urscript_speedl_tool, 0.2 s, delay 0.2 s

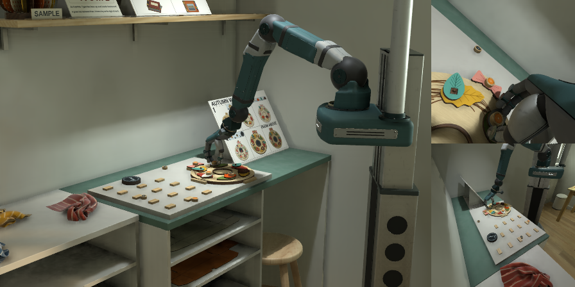R -2 620 2257, 0 100 0, -71 0 70, 32, tips 15 24 124, 24 72 125, 6 70 125. Base. Camera 676, 0 24 97, 100 0 0

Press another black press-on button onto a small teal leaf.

speedl(in_tool([0.141, 0.162, -0.026, 0.00, 0.01, -0.22]), a=5)
rq_move(173)
set_thumb([0.000, 0.000, 0.000])
set_index([0.000, 0.000, 0.000])
set_middle([0.000, 0.000, 0.000])
set_base([0.000, 0.000, 0.00])
